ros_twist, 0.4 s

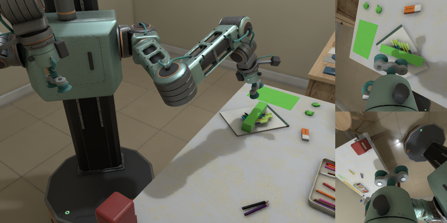R 454 16 313, 2 17 -99, -79 -60 -12, 40. L 267 623 131, -10 46 -88, 69 -60 -40, 40. Camera 1063 159 636, -81 15 -57, 18 98 0

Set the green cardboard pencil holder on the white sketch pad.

right_twist: {linear: {x: 0.000, y: 0.000, z: 0.000}, angular: {x: 0.00, y: 0.00, z: 0.00}}
right_gripper: {position: 0.040}
left_twist: {linear: {x: 0.000, y: -0.004, z: 0.014}, angular: {x: 0.11, y: 0.01, z: 0.00}}
left_gripper: {position: 0.040}
